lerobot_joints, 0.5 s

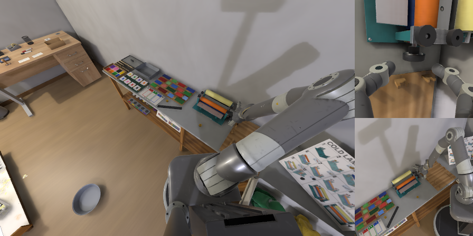R joints 69 45 27 121 34 -9 -42, 495 -352 86, 44 -15 -89, 65 -63 42, 65, tips 0 -45 176, 30 125 157, 0 43 178, -30 124 157. Torso joints 848. Base. Camera 10 150 898, 54 -4 -84, -8 -100 0
{"j1.pos": 69.0, "j2.pos": 45.3, "j3.pos": 27.3, "j4.pos": 121.1, "j5.pos": 34.0, "j6.pos": -8.8, "j7.pos": -41.5, "grip.pos": 43, "thumb_x.pos": 0.0, "thumb_y.pos": -45.4, "thumb_z.pos": 175.7, "index_x.pos": 30.3, "index_y.pos": 124.5, "index_z.pos": 156.8, "middle_x.pos": 0.0, "middle_y.pos": 43.2, "middle_z.pos": 178.3, "ring_x.pos": -30.3, "ring_y.pos": 124.0, "ring_z.pos": 157.3, "t1.pos": 847.8, "forward.pos": 0.0, "left.pos": 0.0, "turn_left.pos": 0.0}

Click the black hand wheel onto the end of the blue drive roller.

{"j1.pos": 67.3, "j2.pos": 35.5, "j3.pos": 24.9, "j4.pos": 123.9, "j5.pos": 33.9, "j6.pos": -1.0, "j7.pos": -41.5, "grip.pos": 43, "thumb_x.pos": 0.0, "thumb_y.pos": -45.9, "thumb_z.pos": 175.8, "index_x.pos": 30.3, "index_y.pos": 124.4, "index_z.pos": 157.3, "middle_x.pos": 0.0, "middle_y.pos": 43.4, "middle_z.pos": 178.2, "ring_x.pos": -30.3, "ring_y.pos": 123.5, "ring_z.pos": 157.3, "t1.pos": 847.6, "forward.pos": 0.0, "left.pos": 0.0, "turn_left.pos": 0.0}
